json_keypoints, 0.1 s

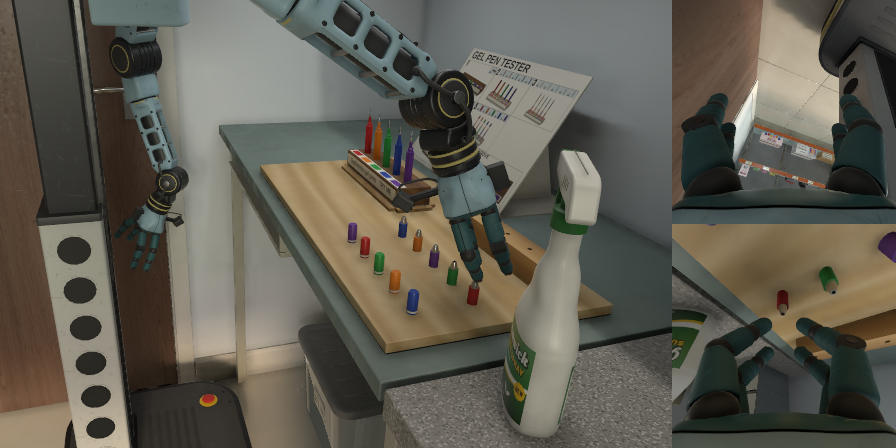R 434 -591 992, 37 -20 -91, 49 87 1, 24, tips 19 -20 131, 19 20 131, -19 20 131, -19 -20 131. L -20 282 643, -51 9 -86, 27 -93 -25, 112, tips 19 66 131, 19 -66 131, -19 -66 131, -19 66 131. Base. Camera 15 -1149 1323, 32 86 -40, 94 -32 5
{"right": {"points": [389.8, -566.8, 1101.0, 423.2, -610.1, 991.9, 444.7, -571.5, 992.2], "thumb": [19.0, -19.9, 130.9], "index": [18.6, 20.5, 131.2], "middle": [-18.6, 19.8, 131.2], "ring": [-18.6, -20.0, 131.4]}, "left": {"points": [40.3, 272.1, 746.1, -2.8, 221.0, 626.6, -37.8, 343.7, 659.5], "thumb": [18.6, 66.1, 131.1], "index": [18.6, -66.1, 131.0], "middle": [-18.6, -66.1, 131.0], "ring": [-18.6, 66.1, 131.0]}, "base": [0.0, 0.0, 0.000]}

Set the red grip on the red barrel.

{"right": {"points": [388.8, -568.4, 1096.4, 422.3, -612.3, 987.6, 443.9, -574.2, 987.7], "index": [18.6, 20.3, 131.2], "middle": [-18.6, 19.7, 131.2], "ring": [-18.6, -20.0, 131.3]}, "left": {"points": [40.3, 272.4, 745.9, -2.9, 221.3, 626.5, -37.9, 344.0, 659.3]}, "base": [0.0, 0.1, 0.000]}
